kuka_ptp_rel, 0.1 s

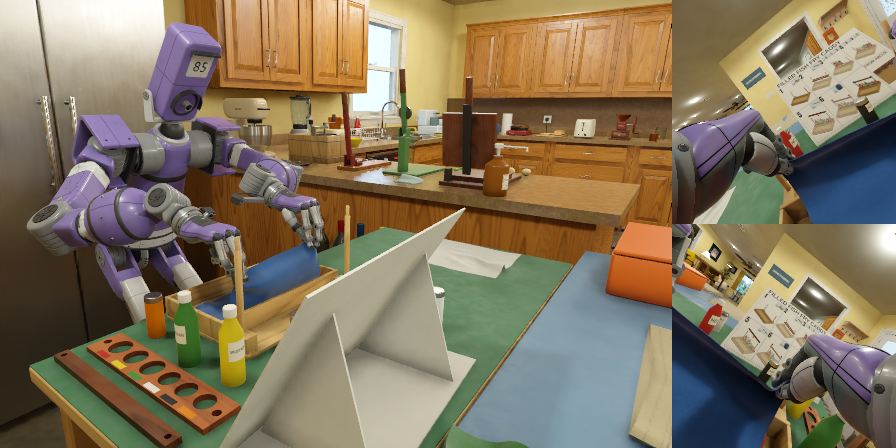R joints 86 45 -42 90 27 -49 38, 726 -271 112, 50 1 -86, 86 0 50, 0, tips 13 40 125, 25 49 125, 6 51 126, -11 43 56. L joints 109 6 -75 74 11 -71 72, 725 -60 128, 50 0 -87, -87 -1 -50, 0, tips 14 -40 126, 25 -48 125, 7 -49 126, -10 -43 56. Torso joints 320. Base. Camera 1346 -768 424, -60 76 -26, 79 62 1

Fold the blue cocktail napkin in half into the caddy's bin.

R: PTP_REL {A1 -0.29, A2 -0.02, A3 0.02, A4 -0.04, A5 -0.23, A6 0.25, A7 0.12}
L: PTP_REL {A1 -0.29, A2 0.04, A3 -0.08, A4 -0.01, A5 -0.29, A6 0.15, A7 0.17}
